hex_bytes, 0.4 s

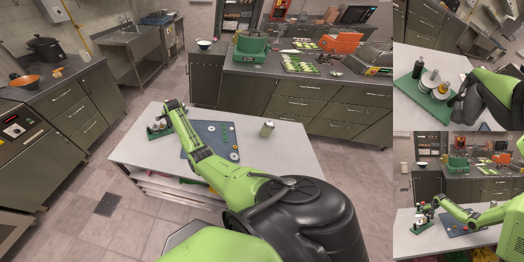R -173 580 576, 2 100 2, -49 -1 87, 12, tips 18 27 106, 18 66 107, 6 43 73, -10 40 64. Head -28 49. Camera 633, 0 75 66, 100 0 0

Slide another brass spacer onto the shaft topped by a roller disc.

7EE7FB757800800800E0A8008008008008008008008008008007FA80D800800
